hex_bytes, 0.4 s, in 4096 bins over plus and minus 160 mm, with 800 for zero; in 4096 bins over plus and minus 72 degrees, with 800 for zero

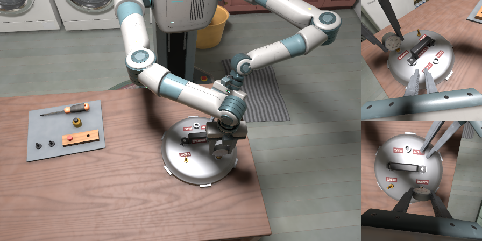R 170 1007 510, 0 100 0, 100 0 6, 56. L 160 1050 648, -34 79 -51, -83 0 56, 17. Base. Camera 1109, 2 85 53, 100 -3 0

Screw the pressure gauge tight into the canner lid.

8008008007FF7FDD24A2C800800800800800800DCD800800800
